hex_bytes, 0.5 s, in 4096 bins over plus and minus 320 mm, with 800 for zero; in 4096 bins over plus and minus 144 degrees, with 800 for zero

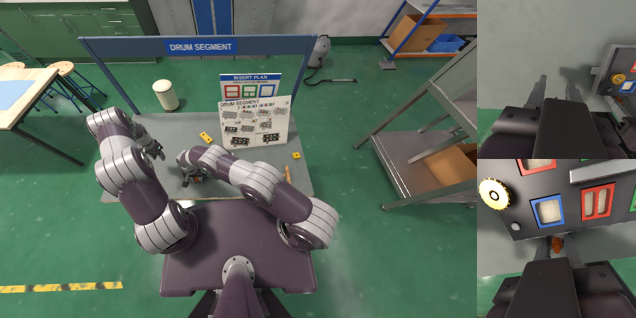R -236 845 342, 0 100 -1, 100 0 3, 30. L -444 776 439, 0 100 0, 99 0 -13, 40. Base. Camera 882, 0 88 48, 100 0 0

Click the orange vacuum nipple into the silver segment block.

7FD832720800800800AD780080080080080080091B800800800
